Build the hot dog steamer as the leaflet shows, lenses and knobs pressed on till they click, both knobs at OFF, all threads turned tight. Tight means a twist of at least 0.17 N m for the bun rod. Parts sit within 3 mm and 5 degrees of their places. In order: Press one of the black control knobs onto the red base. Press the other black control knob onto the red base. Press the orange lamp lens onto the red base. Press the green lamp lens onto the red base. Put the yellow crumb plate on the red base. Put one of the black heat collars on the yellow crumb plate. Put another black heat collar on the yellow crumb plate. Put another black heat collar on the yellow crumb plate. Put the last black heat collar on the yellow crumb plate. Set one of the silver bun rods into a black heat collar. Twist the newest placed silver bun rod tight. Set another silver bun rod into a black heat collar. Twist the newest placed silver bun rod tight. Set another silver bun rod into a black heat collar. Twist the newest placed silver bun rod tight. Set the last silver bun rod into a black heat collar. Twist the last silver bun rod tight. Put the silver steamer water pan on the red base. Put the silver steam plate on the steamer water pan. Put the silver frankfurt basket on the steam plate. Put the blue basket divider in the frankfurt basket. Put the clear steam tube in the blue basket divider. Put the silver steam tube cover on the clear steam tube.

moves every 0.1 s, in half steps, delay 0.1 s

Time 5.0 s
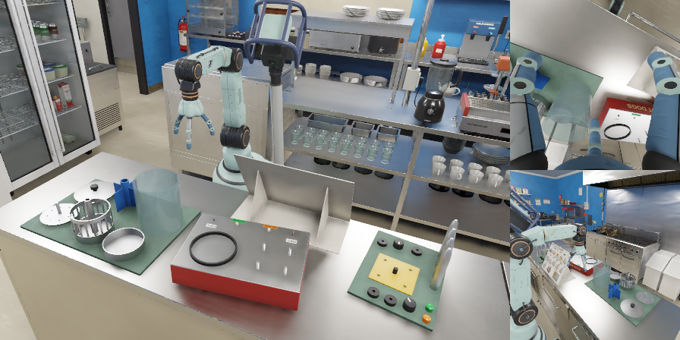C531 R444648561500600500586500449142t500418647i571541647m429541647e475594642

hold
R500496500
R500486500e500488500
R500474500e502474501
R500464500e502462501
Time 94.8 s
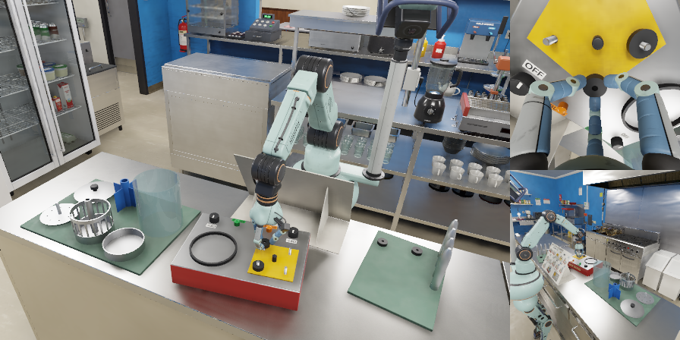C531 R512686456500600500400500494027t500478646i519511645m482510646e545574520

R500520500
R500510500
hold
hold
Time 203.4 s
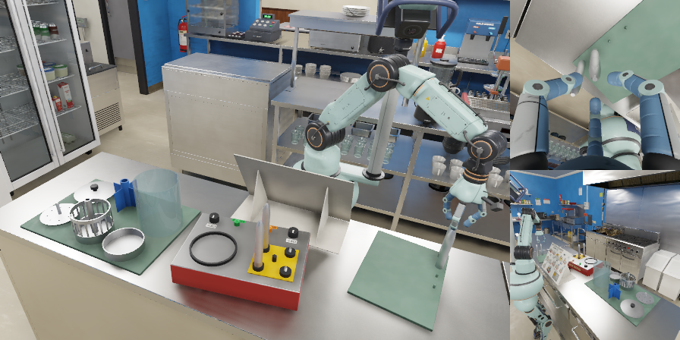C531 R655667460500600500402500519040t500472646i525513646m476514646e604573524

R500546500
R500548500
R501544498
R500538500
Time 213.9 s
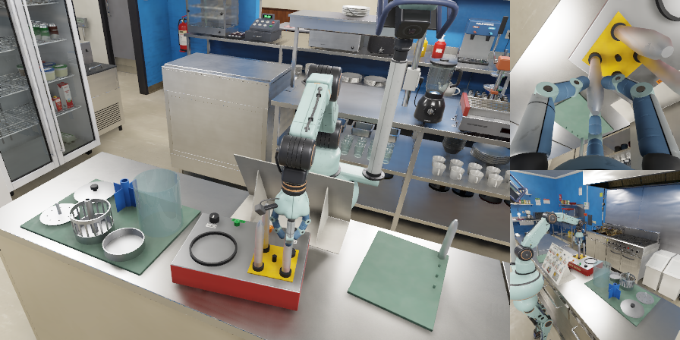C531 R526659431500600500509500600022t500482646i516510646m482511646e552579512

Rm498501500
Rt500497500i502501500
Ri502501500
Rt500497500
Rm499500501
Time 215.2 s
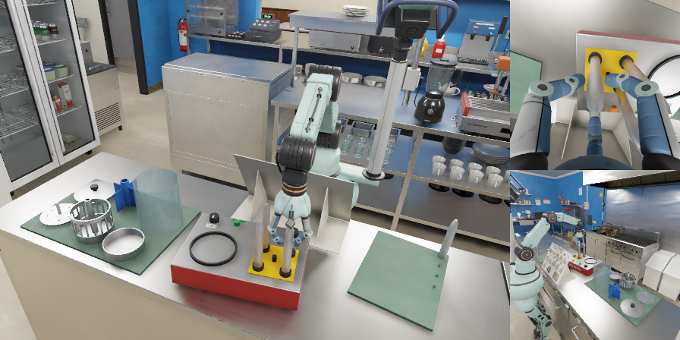C531 R526659431500600500416500555032t500476647i521512646m479512647e552579512

R500500500500382500500
R500500500500384500500
R500500500500384500500
R500500500500382500500
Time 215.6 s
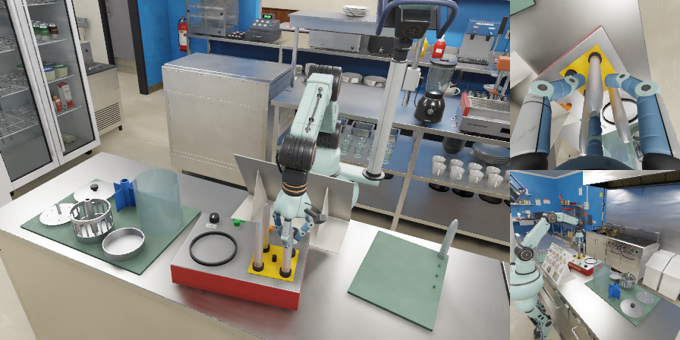C531 R526659431500600500404500471032t500476647i521512646m479512647e552579512

R500500500500382500500
R500500500500384500500
R499500502500386500500
R499500502500384500500
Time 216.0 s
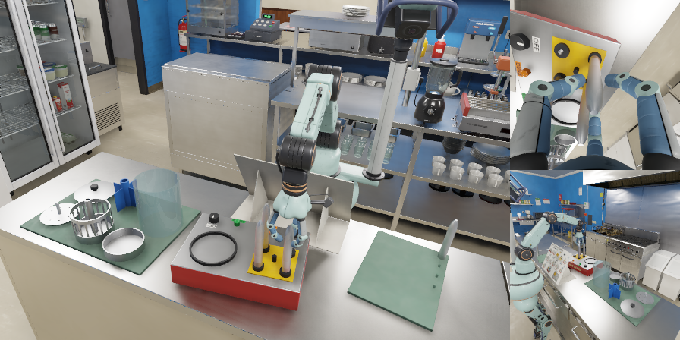C531 R526659431500600500460500408032t500476647i521512646m479512647e552578512

R500500500500382500500
R500500500500382500500
R500500500500382500500
R502500501500384500500
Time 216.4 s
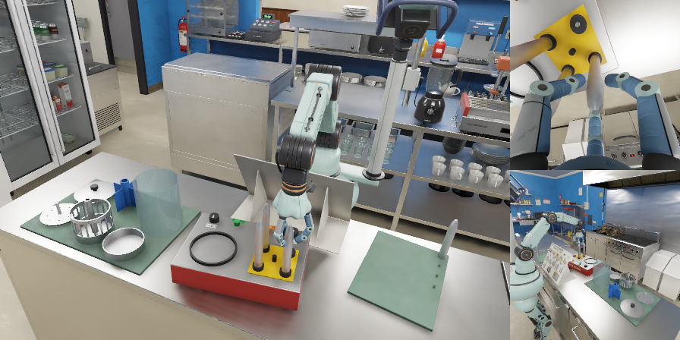C531 R526659431500600499545500411032t500476647i521512646m479512647e552578512

R502500501502382501500
R500500500502382501500
R501500498500384500500
R500500500498382499500
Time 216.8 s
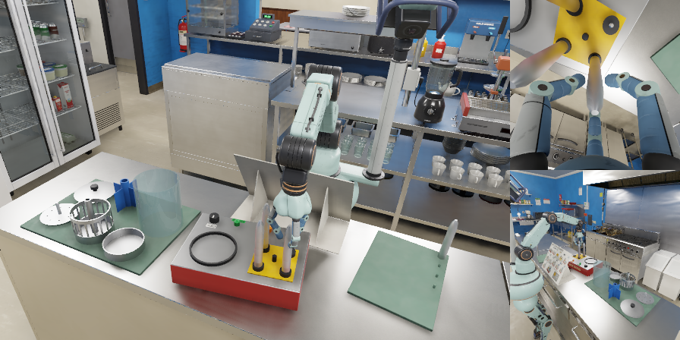C531 R526659431500600500597500477032t500476647i521512646m479512647e552579512

R500500500500384500500
R500500500500382500500
R500500500500390500500
R498500499500406500500
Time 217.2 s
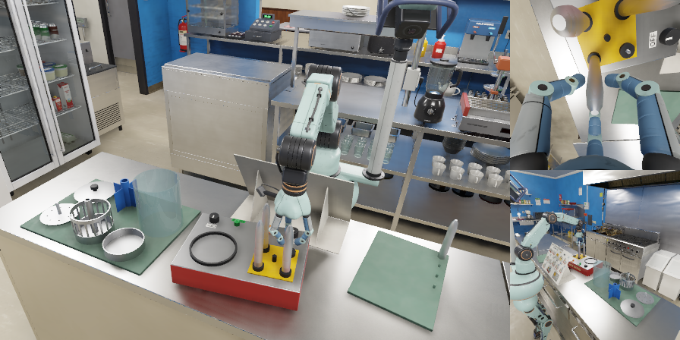C531 R526659431500600500581500559032t500476647i521512646m479512647e552579512

R500500500500434500500
R500500500500470500500
hold
hold
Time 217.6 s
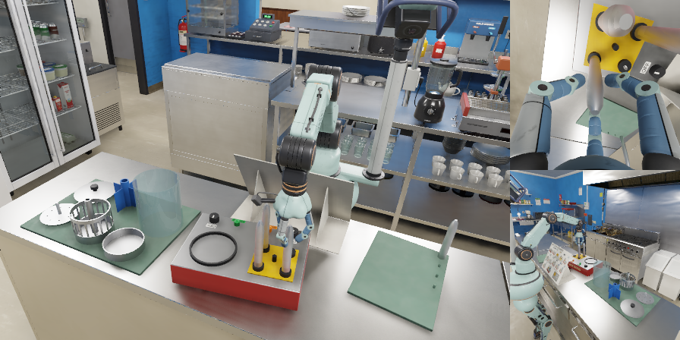C531 R526659431500600500551500586032t500476647i521512646m479512647e552579512

Rt500506500i496498501m505498500
hold
Rt500506500i496497500m505497500
Rt500506500i495497500m505497500
Rt500501500i495497500m501499500
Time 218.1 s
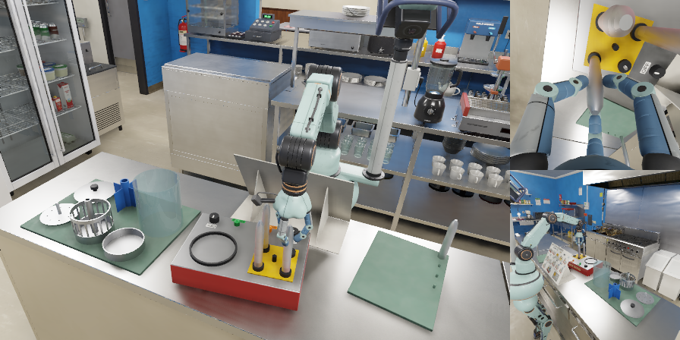C531 R526659431500600500552500586023t500481647i517510647m483510647e552579512

Rt500505497i495497497m505497497
Rt500513493i485491491m516491491
Rt500518491i481489488m521488488
R500500500500506500500
R500500500500534500500t500516492m519488489
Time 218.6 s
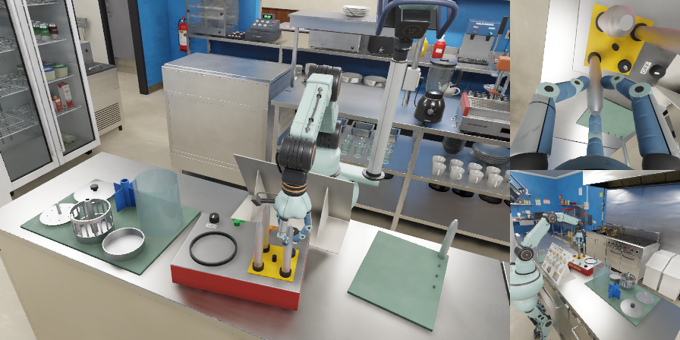C531 R526659431500600501552500586018t500483647i515509647m485509646e552579512

R500500500500566500500
R500500500500592500500
R500500500500610500500
R500500500500614500500t500518491i479488487m521486487
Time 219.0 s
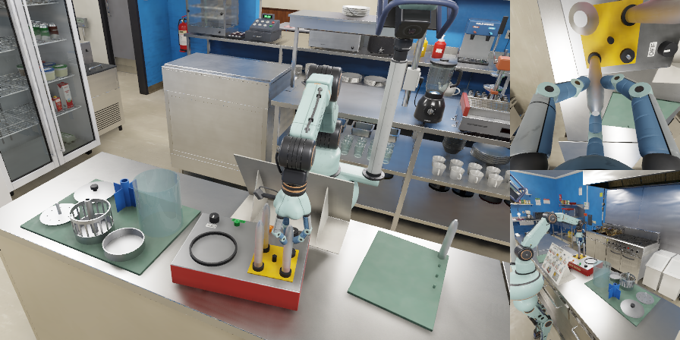C531 R526659431500600500584500555018t500484647i515508647m485509646e552579512

R500500500500616500500t500520489i476487484m523485484
R500500500500616500500t500522488i474486482m525484482
R501500498500616500500
R501500498500616500500m525483482
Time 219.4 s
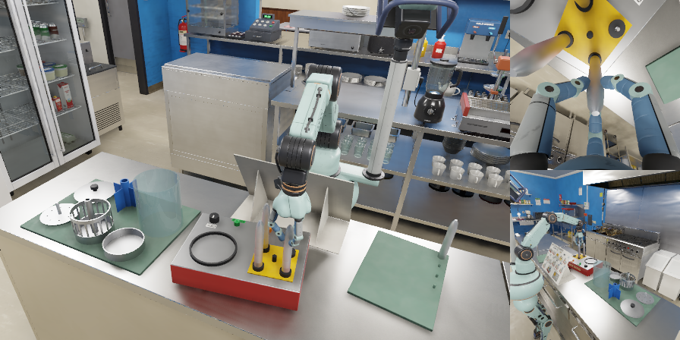C531 R526660431500600500596500473018t500484646i515508646m486509646e552579512

R501500498500618500500
R501500498500616500500
R501500498500616500500
R499500497500616500500
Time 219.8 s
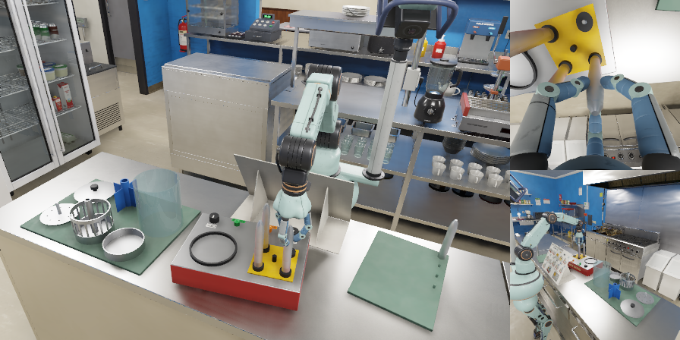C531 R526660431500600500541500409017t500484646i515508646m486509646e552578512

R498500499500616500500
R498500499500616500500
R498500499500614500500
R498500499500616500500
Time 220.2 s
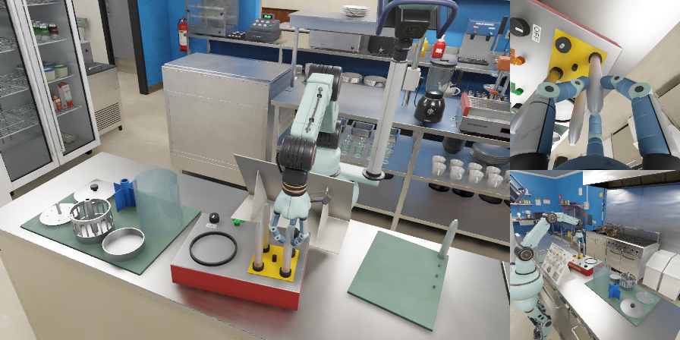C531 R526660431500600500457500410017t500484647i515508646m486509646e552579512

R498500499500618500500
R498500499500618500500
R498500499500616500500
R498500499500618500500
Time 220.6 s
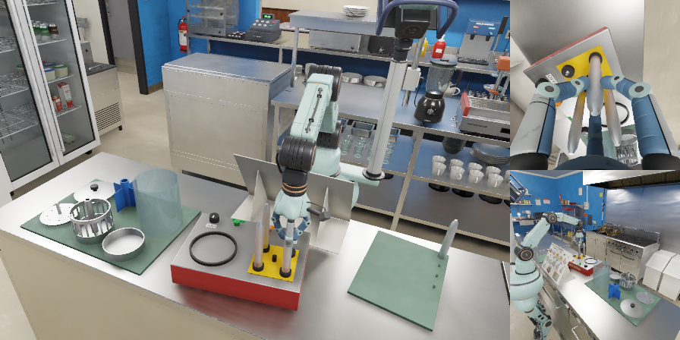C531 R526660431500600500403500474017t500484646i515508646m486509646e552579512

R498500499500618500500
R500500500499616502500
R500500500499616502500
R500500500500618500500
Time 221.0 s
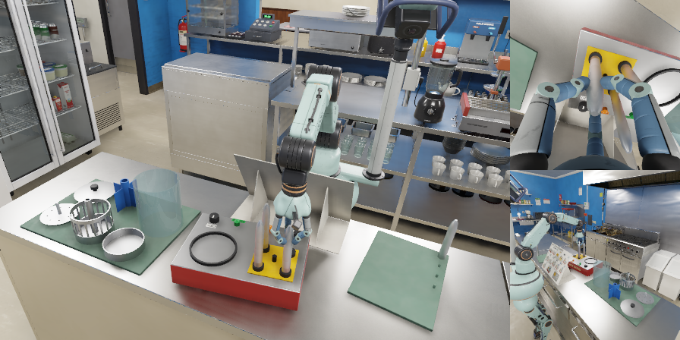C531 R526660431500600500418500557017t500484646i515508646m485509646e552579512

R500500500500614500500
R500500500500602500500
R500500500500584500500
R500500500500548500500m524483482
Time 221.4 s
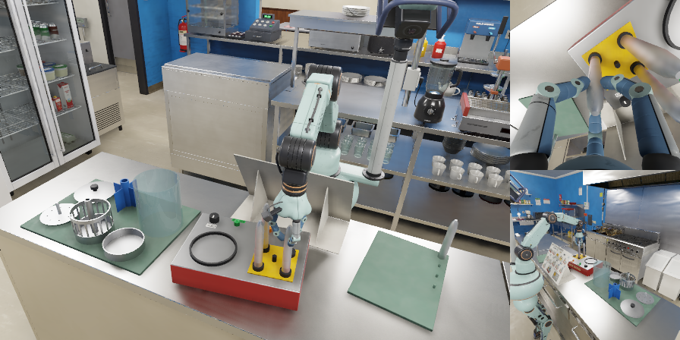C531 R526660431500600500487500599017t500484646i515508646m486509646e552579512

R500500500500516500500
hold
Rt500519490i477488485m521484485
Rt500514493i483491490m516488490
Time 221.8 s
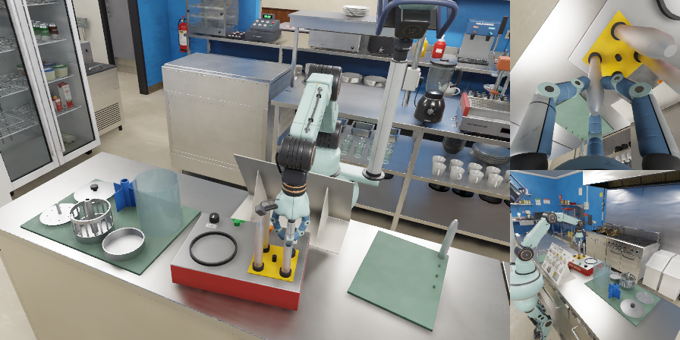C531 R526660431500600500509500600018t500484646i515508646m485509646e552578512

R500498500t500505498i494497497m506496497
Rt500499500i501500500m499501500
R500498500t500497500i502501500m498501500
Rt500495500i504502500m496502500
Rt500494500i505503500m495502500
Rt500496500i504502500m497502500
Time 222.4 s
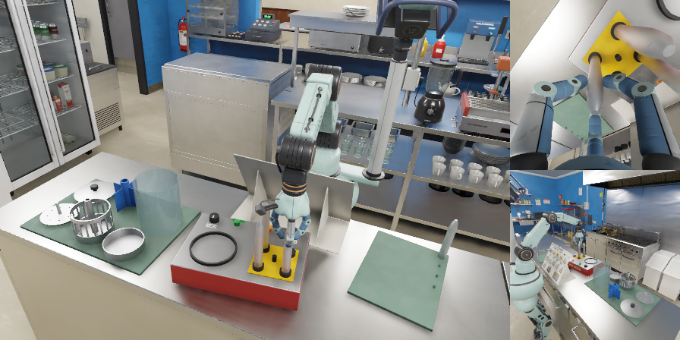C531 R526659431500600500509500600026t500479647i518510646m482511647e552578512

Ri502501500
hold
hold
R500500500500494500500
R500500500500466500500
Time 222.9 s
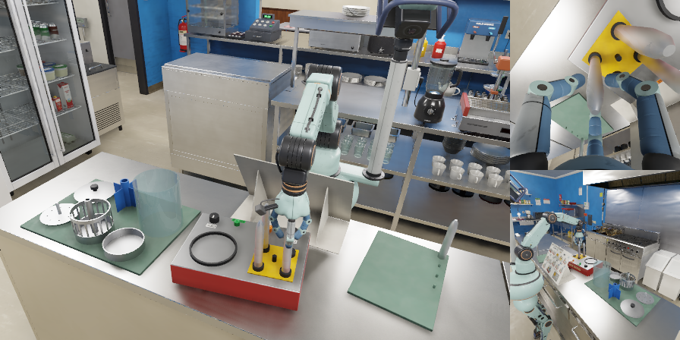C531 R526659431500600500508500600032t500476647i521512647m480512647e552578512

R500502500500434500500
R500502500500408500500
R500500500500392500500
R500500500500386500500
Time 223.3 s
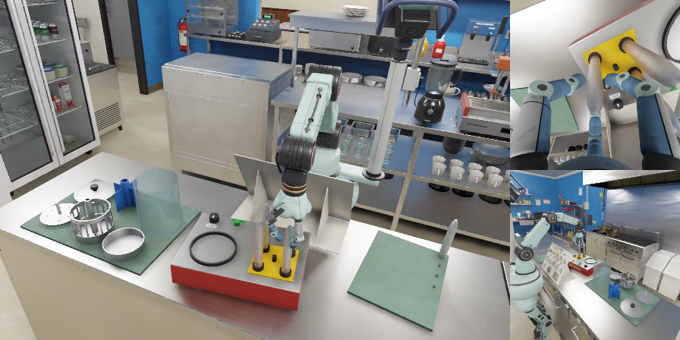C531 R526660431500600500456500590032t500476647i521512647m480512647e552579512

R500500500500382500500
R500500500500384500500
R500500500500382500500
R500500500500384500500
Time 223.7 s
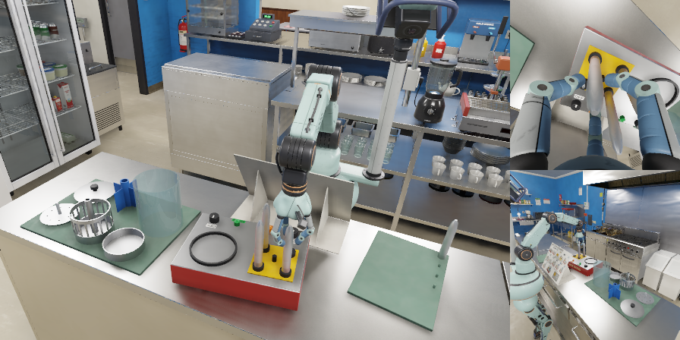C531 R526660431500600500403500524032t500476647i521512647m480512647e552579512

R500500500500384500500
R500498500500382500500
R500498500500382500500
R500500500500384500500
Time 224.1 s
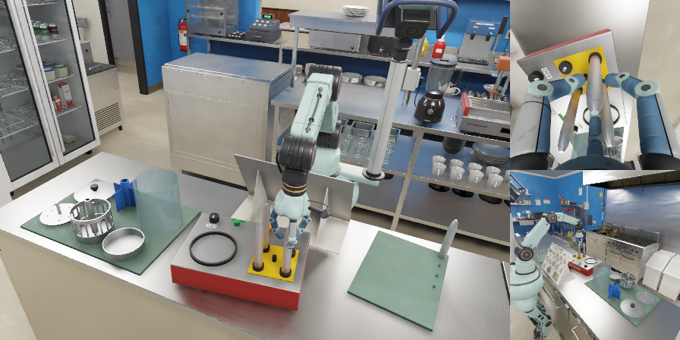C531 R526659431500600500419500442032t500476647i521512647m480512647e552579512

R500502500500382500500
R500500500500382500500
R500500500500386500500
R500500500500384500500
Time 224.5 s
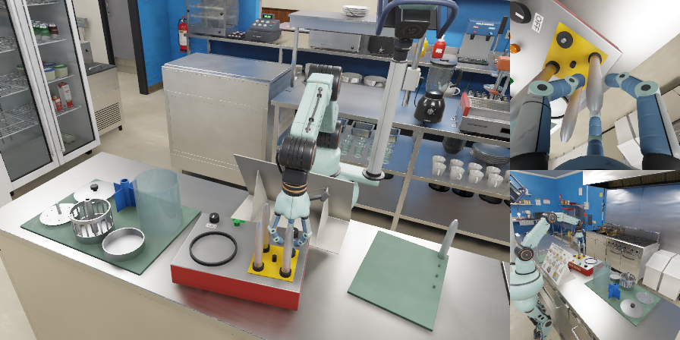C531 R526660431500600500493500400032t500476647i521512647m480512647e552578512

R500500500500384500500
R500500500500384500500
R500500500500384500500
R500500500500384500500
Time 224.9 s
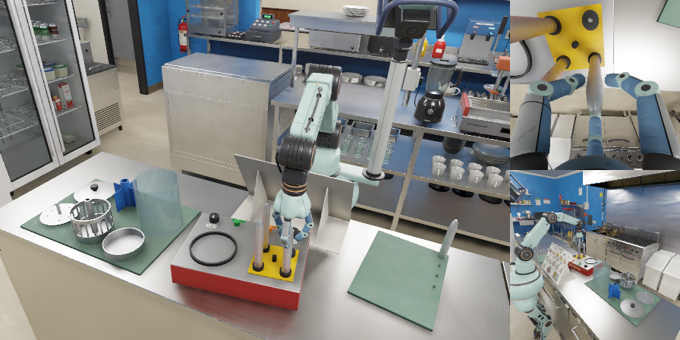C531 R526660431500600500571500429032t500476647i521512647m480512647e552578512

R500500500500382500500
R500500500500382500500
R500500500500382500500
R500500500499384502500
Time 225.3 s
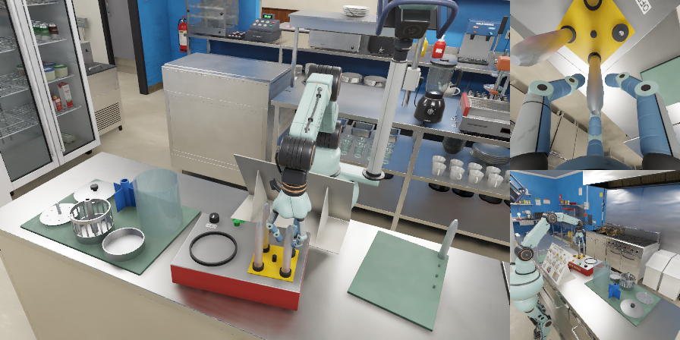C531 R526660431500600500600500510032t500476647i521512647m480512647e552579512

R500500500499386502500
R500500500500396500500
R500500500500414500500
R500500500500450500500
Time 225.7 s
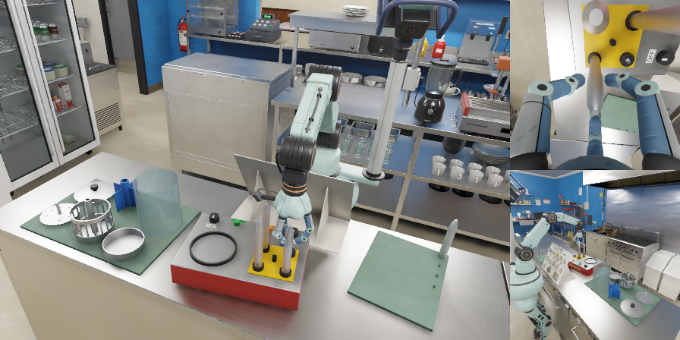C531 R526660431500600500563500577032t500476647i521512647m480512647e552579512

R500500500500482500500
hold
hold
Rt500506500i496498500m504497500
hold
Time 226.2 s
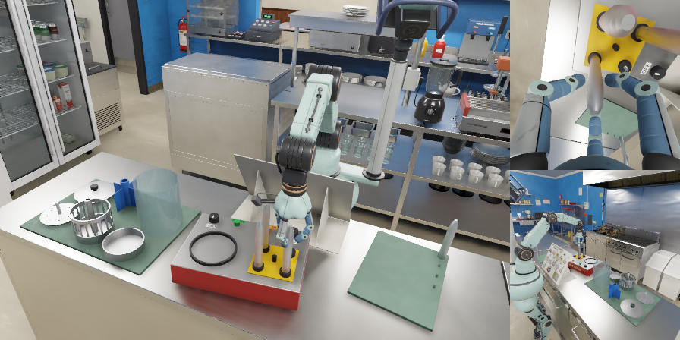C531 R526660431500600500551500586032t500476647i521512647m480512647e552579512

Rt500506500i496498500m504497500
Rt500506500i496497500m505497500
Rt500501500i496497500m505497500
Rt500502499i499499499m502499499
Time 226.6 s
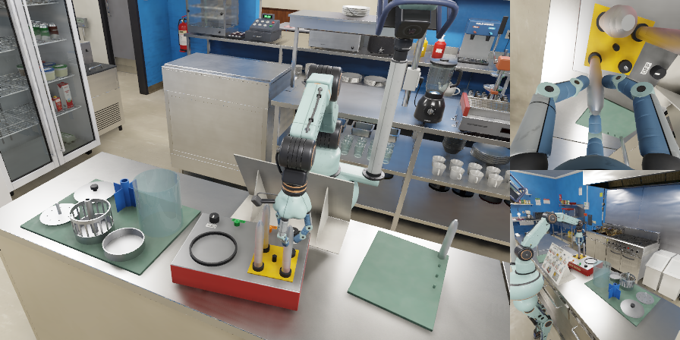C531 R526660431500600500551500586021t500482648i517509647m484509648e552579512

Rt500510495i489494494m511493493
Rt500519491i480489488m520488487
R500500500500506500500t500523487i474485482m526485481
R499498502500534500500m526485482
R499498502500568500500
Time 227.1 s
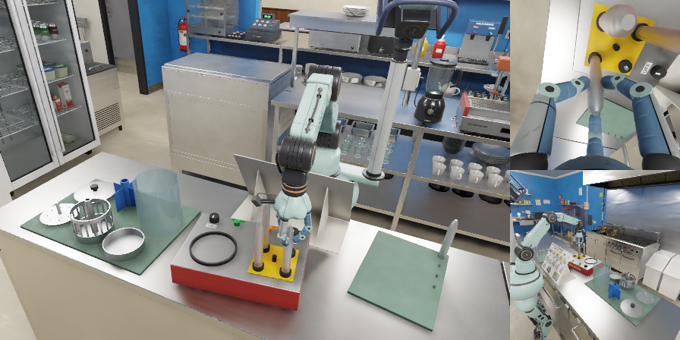C531 R526660431500600500552500585018t500484647i515509646m485509646e552579512

R499498502500594500500t500521488
R501498503500610500500
R502498501500616500500
R502498501500614500500
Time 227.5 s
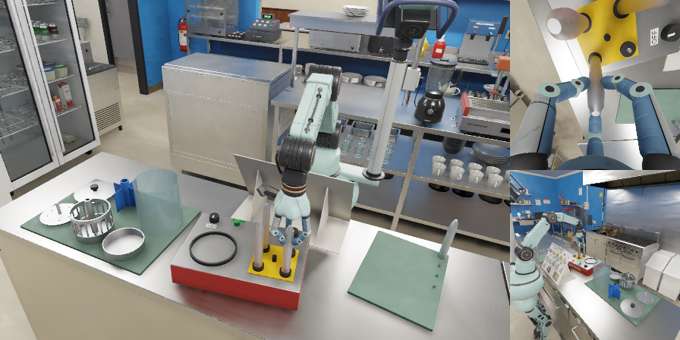C531 R526660431500600500593500536017t500484646i515509646m485509646e552578512

R502498501500616500500
R500498500500616500500
R500498500501616498500
R500498500501618498500
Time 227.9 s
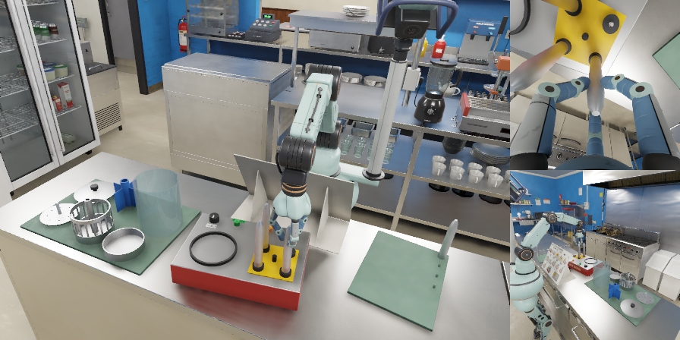C531 R526660431500600500589500454017t500484646i515509646m486509646e552578512

R501498498500616500500
R501498498500620500500
R501498498500618500500
R501498498500618500500
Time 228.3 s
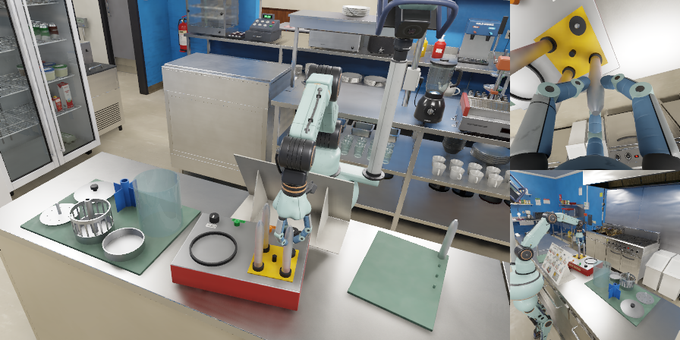C531 R526660431500600500521500402017t500484646i515508646m486509646e552579512

R501498498500616500500
R501498498500616500500
R499498497500618500500
R499498497499616502500
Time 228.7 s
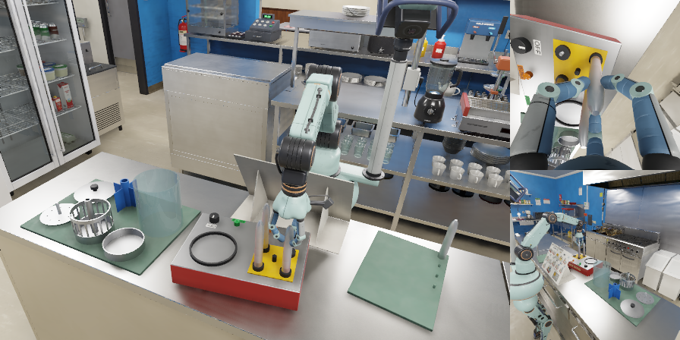C531 R526660431500600500439501421017t500484646i515508646m486508646e552579512

R498498499499616502500
R498498499500616500500
R498498499500616500500
R498498499500618500500i475486483m524485483
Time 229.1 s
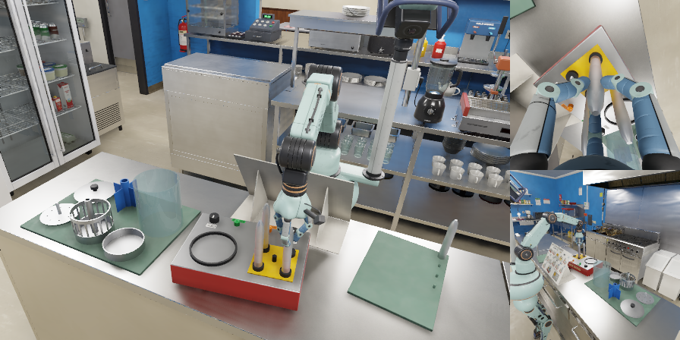C531 R526660431500600500400500495017t500484646i515508646m486508646e552579512

R498498499500616500500
R498498499500618500500
R498498499500616500500
R497498501500612500500
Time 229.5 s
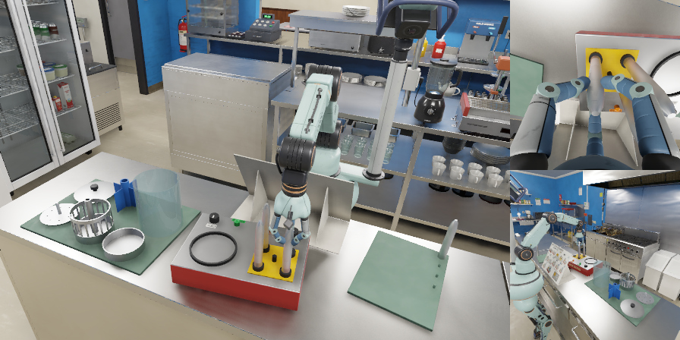C531 R526660431500600500433500574017t500484646i515509646m485508646e552579512

R497498501502604501500
R499498502502586501500
R499498502500550500500
R499498502500516500500
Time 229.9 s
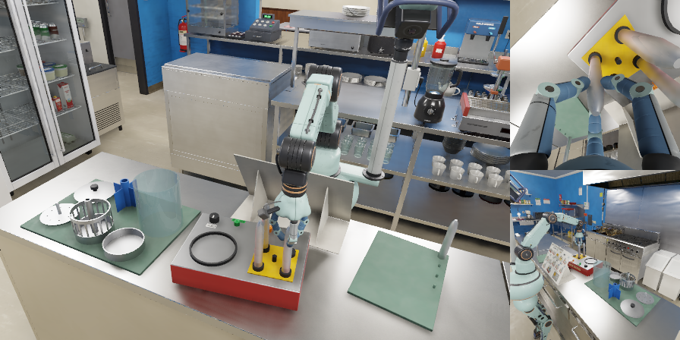C531 R526660431500600500502500600017t500484646i515509646m485508646e552579512

hold
hold
Rt500516491i480489488m519488488
Rt500506498i493496497m507496497
R499496502t500499500i501500500m499500500
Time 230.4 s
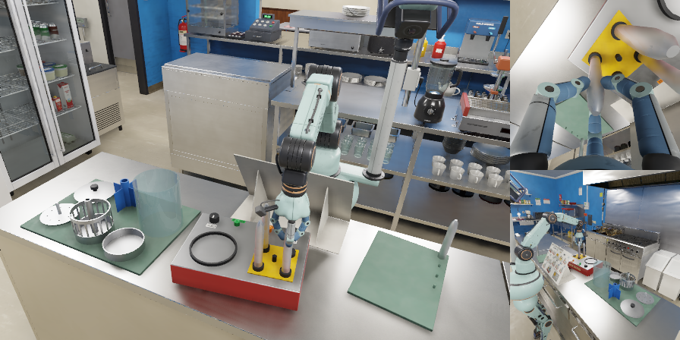C531 R526660431500600500509500600018t500484646i515509646m485508646e552579512

Rt500497500i503502500m498502500
Rt500496499i504503499m496502499
Rt500494499i505503500m496503499
Ri503502501m497502500
